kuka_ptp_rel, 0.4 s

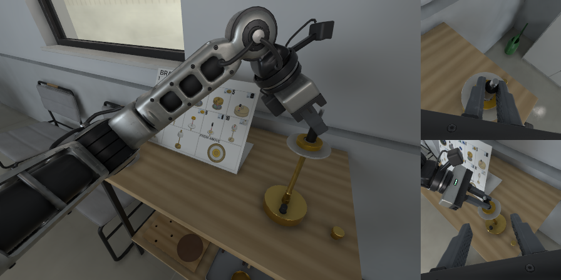R joints 144 74 -85 121 -64 87 28, 341 -234 1230, 61 35 -71, 50 -87 0, 56. L joints 77 2 -52 88 -103 81 -5, 441 -153 1075, 10 -70 -71, -99 -14 0, 16. Torso joints 360. Base. Head 7 36. Camera 127 11 1249, 80 10 -59, 12 -99 0

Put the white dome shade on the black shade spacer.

L: PTP_REL {A1 0.17, A2 -0.03, A3 0.10, A4 -0.02, A5 0.10, A6 0.13, A7 0.07}
L: GRIP(31.3)
